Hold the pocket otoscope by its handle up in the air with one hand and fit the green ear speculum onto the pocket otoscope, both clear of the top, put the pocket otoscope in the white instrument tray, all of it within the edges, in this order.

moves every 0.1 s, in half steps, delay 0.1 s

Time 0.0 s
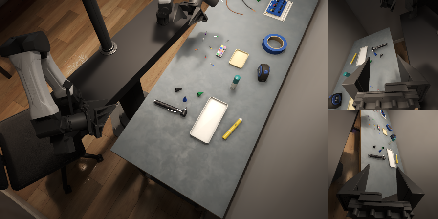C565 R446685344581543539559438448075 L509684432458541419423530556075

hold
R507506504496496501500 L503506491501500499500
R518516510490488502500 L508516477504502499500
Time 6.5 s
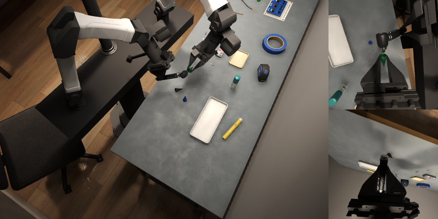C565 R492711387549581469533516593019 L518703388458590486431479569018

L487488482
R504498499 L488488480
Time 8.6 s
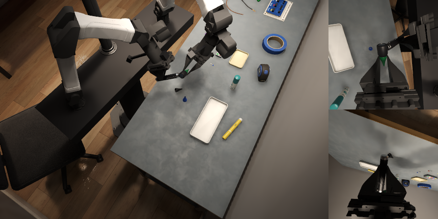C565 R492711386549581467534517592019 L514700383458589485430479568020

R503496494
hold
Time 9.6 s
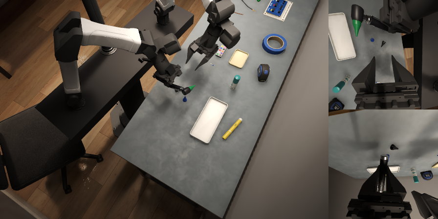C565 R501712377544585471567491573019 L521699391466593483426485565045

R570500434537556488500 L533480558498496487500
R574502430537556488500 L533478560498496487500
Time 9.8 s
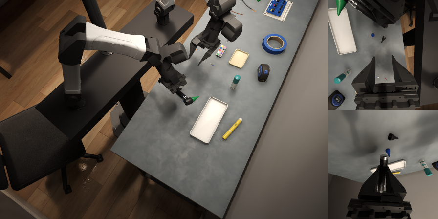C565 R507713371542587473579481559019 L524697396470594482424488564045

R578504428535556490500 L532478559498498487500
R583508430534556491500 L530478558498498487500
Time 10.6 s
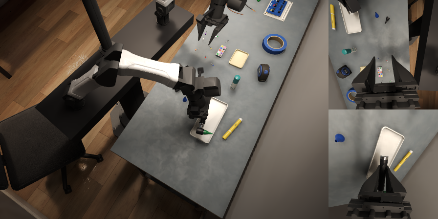C565 R539718353533593483591464479019 L535690414489597478421505561045

R533542524514532500500 L521492524498502490500
R514532514508520500500 L516494521499502493500
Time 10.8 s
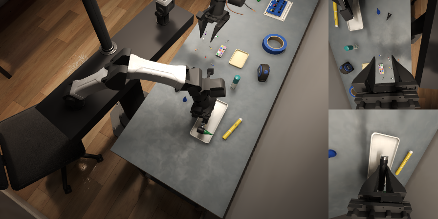C565 R543721355531594484588465467019 L536690416492597477421508561045

R504516507504510499500 L510496513
R506506503
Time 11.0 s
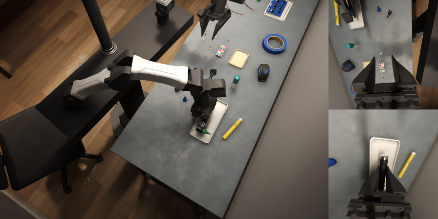C565 R544725356530594484585466459019 L538689419494597477421510561045

R504502501501502499500
hold
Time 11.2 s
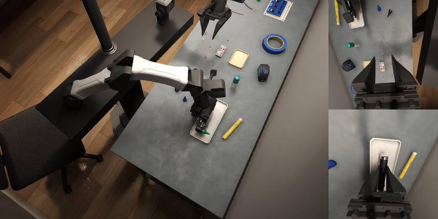C565 R544726357530594484584466458019 L538689419495597477421510561045

R503502500
R504516501501500496500
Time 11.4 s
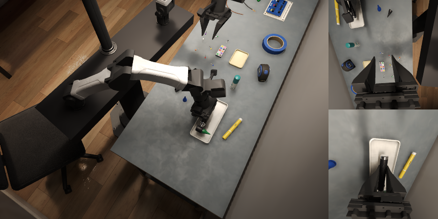C565 R545725357530594485584466458019 L538689419495597477421510561045

R506530503500500492500
R506530503500500492500
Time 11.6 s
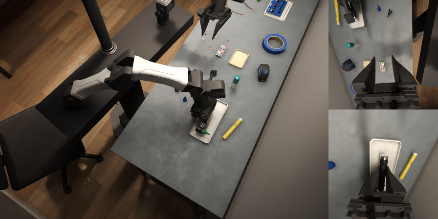C565 R545727357530594485584466458019 L538689419495597477421510561045

R507520501
R508512500
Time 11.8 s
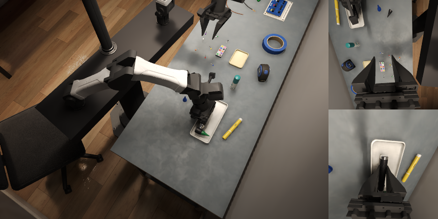C565 R544732357532593485584464458019 L538689419495597477421510561045

R508508500
hold
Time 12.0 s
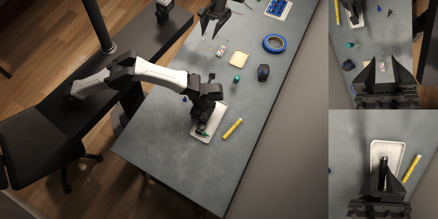C565 R545732357533593485583464458019 L538689419495597477421510561045

hold
hold
R501504501501500499510
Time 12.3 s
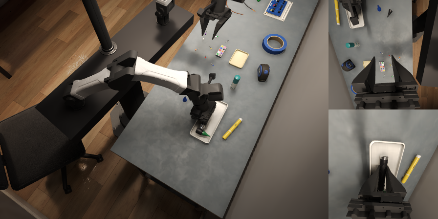C565 R545732357533593485583463458019 L538689419495597477421510561045

hold
hold
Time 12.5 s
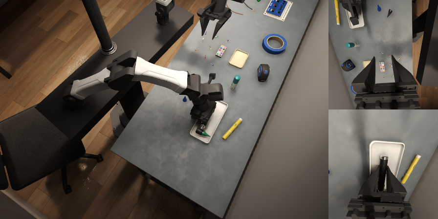C565 R545733357534593485583463458029 L538689419495597477421510561045

hold
R500490500
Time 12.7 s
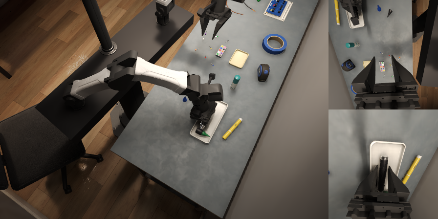C565 R545733357534593485583463458029 L538689419495597477421510561045

R496474501
R490452504
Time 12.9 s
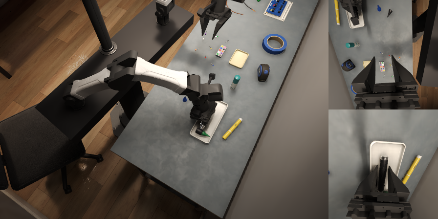C565 R545733357534593485583463458029 L538689419495597477421510561045

R486432503
R482418504
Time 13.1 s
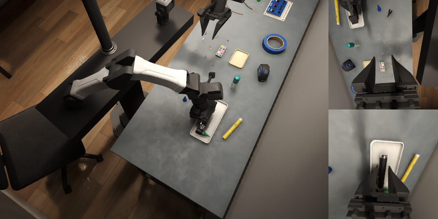C565 R545729357534593485583463458029 L538689419495597477421510561045

R475406506
R475406506500502500540
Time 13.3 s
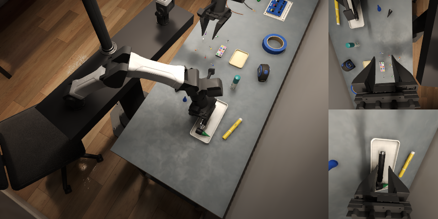C565 R543722357534593485583463458029 L538689419495597477421510561045

R476418504500502500540
R482442502500500500531
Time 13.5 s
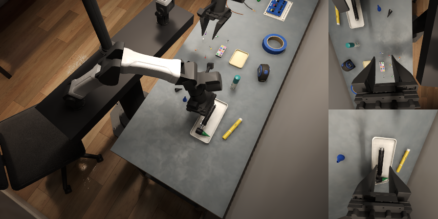C565 R540713358534593485583463458044 L538689419495597477421510561045

R489468500
hold
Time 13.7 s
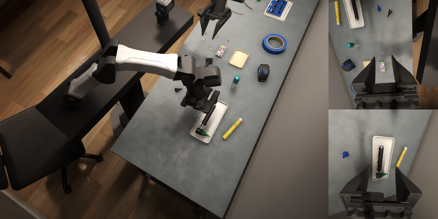C565 R539707358534593485583463458071 L538689419495597477421510561045

hold
hold
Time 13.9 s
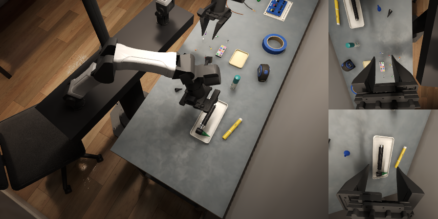C565 R538706358534593485583463458075 L538689419495597477421510561045

hold
hold
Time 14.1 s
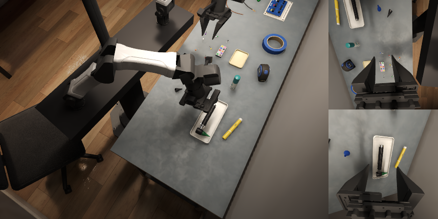C565 R538706358534593485583463458075 L538689419495597477421510561045

hold
hold
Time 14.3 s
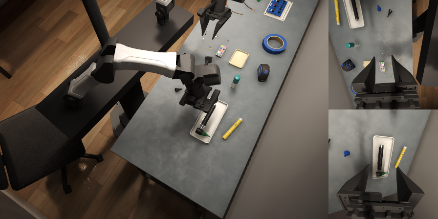C565 R538706358534593485583463458075 L538689419495597477421510561045

hold
hold
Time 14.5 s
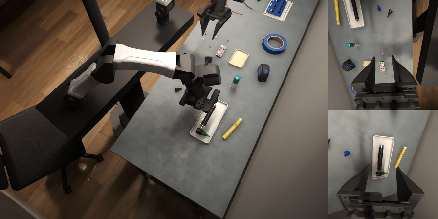C565 R538706358534593485583463458075 L538689419495597477421510561045

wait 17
R499496501
done
